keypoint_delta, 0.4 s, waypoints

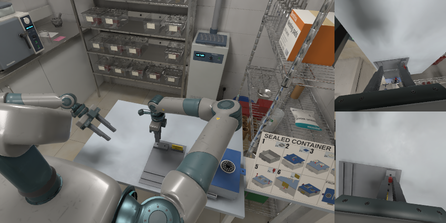R -37 834 682, 0 100 1, 26 -1 97, 14. L -281 755 645, 69 70 -18, 25 0 97, 50. Base. Camera 912, 1 68 74, 100 -2 0

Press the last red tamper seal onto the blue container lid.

R541435476505501512497501486 L500500500 B500500500
